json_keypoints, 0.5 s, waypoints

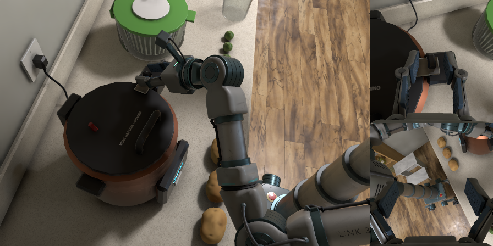R 389 -159 584, -7 74 -66, 91 -22 -35, 96. L 632 62 258, 79 -20 -58, -24 -97 2, 38. Camera 443 510 849, 9 -51 -86, -95 -30 7
{"right": {"points": [398.3, -248.4, 663.7, 336.6, -146.3, 604.2, 442.4, -171.7, 564.0]}, "left": {"points": [537.3, 86.1, 327.3, 625.5, 33.5, 258.7, 639.3, 89.8, 257.8]}}

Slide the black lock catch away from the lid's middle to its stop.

{"right": {"points": [398.2, -248.0, 663.8, 336.5, -145.9, 604.2, 442.4, -171.3, 564.1]}, "left": {"points": [535.8, 69.5, 327.5, 627.5, 31.5, 258.6, 634.2, 58.7, 258.2]}}
